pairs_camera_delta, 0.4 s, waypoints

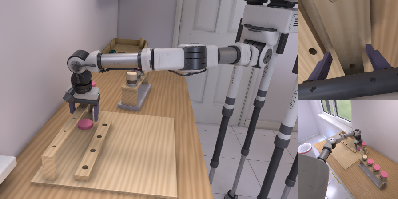R -241 64 934, -6 84 54, -100 -9 3, 74. Base. Camera 515, 7 -91 -42

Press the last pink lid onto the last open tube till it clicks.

position x=-2 y=+19 z=+9 rotation rx=-0.2 ry=-0.1 rz=+0.2 | base forward=+0 left=+0 turn_left=+0.0
